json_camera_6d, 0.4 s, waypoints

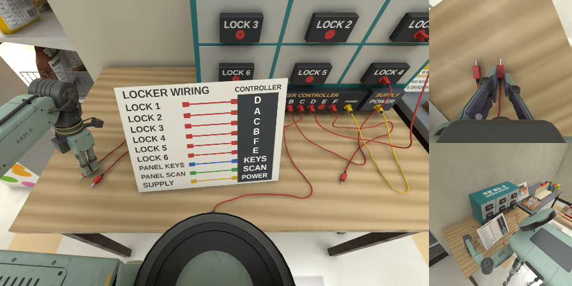R -393 73 615, -12 74 66, -86 -40 30, 12. Base. Head 0 53. Camera 561, 0 -60 -80
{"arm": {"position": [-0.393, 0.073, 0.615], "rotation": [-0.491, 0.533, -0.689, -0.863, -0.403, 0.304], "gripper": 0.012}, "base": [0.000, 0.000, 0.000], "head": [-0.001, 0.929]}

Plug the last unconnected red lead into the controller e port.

{"arm": {"position": [-0.390, 0.040, 0.599], "rotation": [-0.492, 0.533, -0.688, -0.863, -0.406, 0.303], "gripper": 0.000}, "base": [0.000, 0.000, 0.000], "head": [-0.001, 0.929]}
